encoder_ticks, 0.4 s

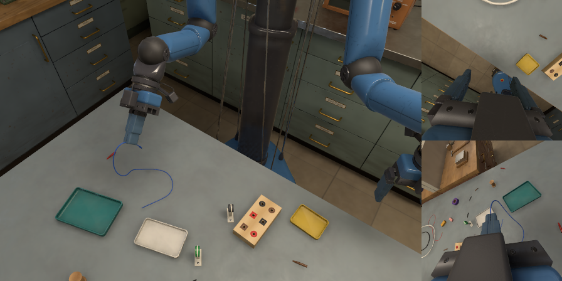R joints 5 -8 122 2 -64 21, 540 -251 235, 77 -4 -64, -30 -90 -31, 0. L joints 24 17 99 0 -113 -20, 498 401 193, 5 2 -100, 7 -100 -2, 90. Torso joints 830. Base. Camera 965 81 826, -62 -18 -77, -28 96 0
2109,1955,3442,2071,1320,2290,0,2322,2244,3174,2051,764,1822,90,830,0,0,2048

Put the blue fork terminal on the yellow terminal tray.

2028,2023,3302,2071,1321,2516,0,2179,2096,3323,2048,985,2259,50,830,0,0,2048
